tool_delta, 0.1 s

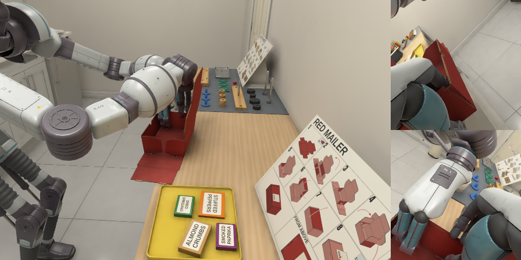R -40 499 1105, 1 100 3, 15 -3 99, 30, tips 21 33 153, 30 83 154, 6 82 154. L -111 575 1146, 13 98 -12, 21 10 97, 22, tips 21 -39 153, 29 -81 155, 6 -82 154. Base. Camera 1460, 1 47 88, 100 -3 0

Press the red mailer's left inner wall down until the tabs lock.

R499497518504500500502t500499500i500498501m500506502 L498501503500500500498t500499500i500503499m500501500
